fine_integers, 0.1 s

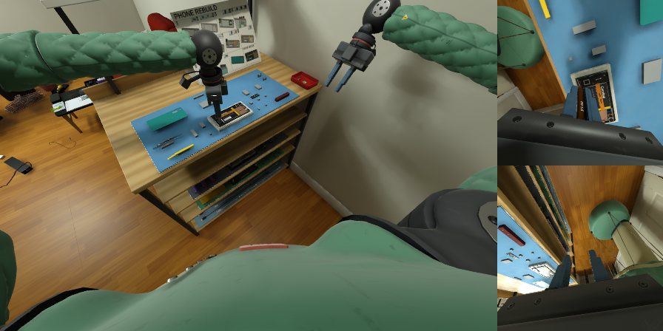R 614 -455 157, -21 45 -87, -91 -41 0, 34. L 659 -32 87, 0 0 -100, 100 -8 0, 12. Base. Camera 130 -22 499, 54 -13 -83, -24 -97 0
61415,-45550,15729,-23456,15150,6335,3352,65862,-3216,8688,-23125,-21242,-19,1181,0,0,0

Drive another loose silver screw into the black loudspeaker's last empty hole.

61415,-45543,15733,-23454,15149,6333,3352,65898,-3244,8630,-23013,-21348,-17,24,-1,0,-4
